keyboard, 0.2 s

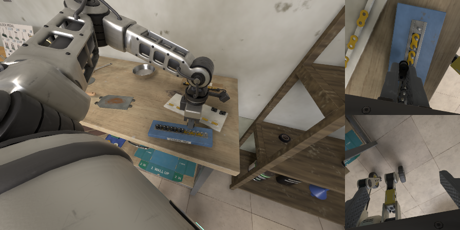R 426 192 6, 0 100 0, 78 0 -62, 110. L 71 364 288, 0 100 0, -25 0 -97, 13. Base. Head 39 48. Camera 428, 0 74 67, 100 0 0

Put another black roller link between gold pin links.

L> a7 f3 s10 q2 x13
